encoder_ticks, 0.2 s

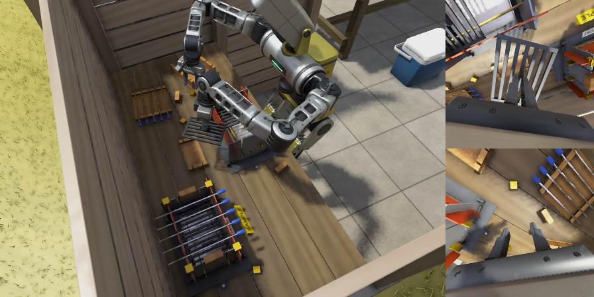R joints 109 55 -99 117 -86 87 19, 417 -211 160, 16 0 -99, 66 -74 11, 42. L joints 102 26 -82 93 -88 101 28, 474 85 224, 17 3 -98, 61 78 13, 8. Torso joints 327. Base. Camera 688 748 1096, -22 -51 -83, -90 44 -4
3284,2673,924,3378,1074,3033,2266,42,3209,2341,1120,3103,1043,3194,2372,8,327,0,0,2048

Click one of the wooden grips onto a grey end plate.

3250,2697,904,3295,1072,3026,2060,42,3249,2377,1104,3191,1123,3196,2543,0,327,0,0,2048
